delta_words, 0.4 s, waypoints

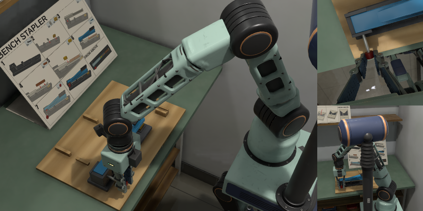R -93 991 600, 0 100 0, 48 0 88, 20. Camera 1909, 0 74 67, 100 0 0

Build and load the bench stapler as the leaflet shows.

R left 18 away 11 tipaway 0 close 20
